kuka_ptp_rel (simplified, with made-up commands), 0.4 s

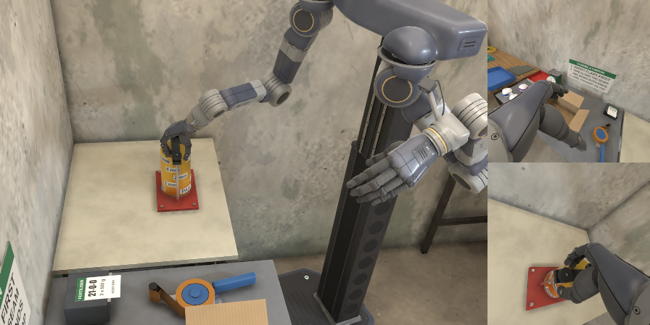R joints 54 21 -77 93 -14 -83 69, 482 -241 211, 0 0 -100, 72 -69 0, 44, tips 15 17 125, 24 76 126, 7 77 125, -10 40 66, -21 39 60. L joints -42 -52 126 128 100 -83 32, 278 393 552, 49 -50 -71, -78 -62 -11, 96, tips 15 12 123, 21 -106 124, 4 -106 125, -13 -107 122, -28 -104 102. Torso joints 805. Base. Camera 828 1007 1132, -34 -73 -59, -92 38 7

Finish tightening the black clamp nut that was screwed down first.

R: GRIP(10.5)
R: SET_thumb({thumb_x 0.6, thumb_y 11.9, thumb_z 0.0})
R: SET_index({index_x 0.2, index_y -10.9, index_z 0.4})
R: SET_middle({middle_x 0.2, middle_y -14.8, middle_z -0.5})
